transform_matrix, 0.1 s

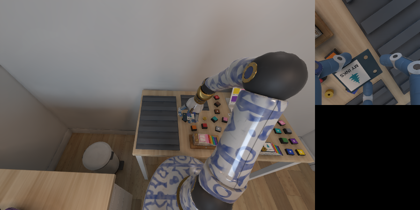R 457 -6 96, 1 25 -97, 89 44 13, 55, tips 0 -38 146, 27 15 145, -33 20 146. Base. Camera 15 153 743, 62 1 -78, 2 -100 0
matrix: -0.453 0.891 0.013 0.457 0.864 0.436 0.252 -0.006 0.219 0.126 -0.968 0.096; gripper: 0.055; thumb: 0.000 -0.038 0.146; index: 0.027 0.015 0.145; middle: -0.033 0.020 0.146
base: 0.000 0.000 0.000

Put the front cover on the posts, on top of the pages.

matrix: -0.452 0.892 0.002 0.408 0.864 0.437 0.252 -0.030 0.224 0.116 -0.968 0.099; gripper: 0.040; thumb: 0.000 -0.034 0.145; middle: -0.029 0.015 0.145
